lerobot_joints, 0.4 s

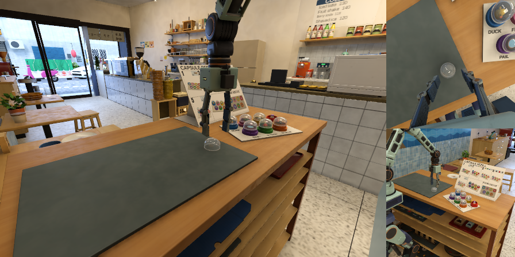R joints 3 27 -13 109 8 45 -7, 477 -106 80, 0 0 -100, -23 -97 0, 66. Torso joints 345. Base. Camera 135 304 272, 69 -63 -35, -67 -74 1
{"j1.pos": 2.8, "j2.pos": 27.1, "j3.pos": -12.9, "j4.pos": 109.3, "j5.pos": 8.1, "j6.pos": 44.7, "j7.pos": -7.0, "grip.pos": 48, "t1.pos": 345.3, "forward.pos": 0.0, "left.pos": 0.0, "turn_left.pos": 0.0}

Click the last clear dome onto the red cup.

{"j1.pos": 2.5, "j2.pos": 30.3, "j3.pos": -12.1, "j4.pos": 110.3, "j5.pos": 9.5, "j6.pos": 39.6, "j7.pos": -8.7, "grip.pos": 48, "t1.pos": 345.6, "forward.pos": -0.1, "left.pos": 0.0, "turn_left.pos": 0.0}
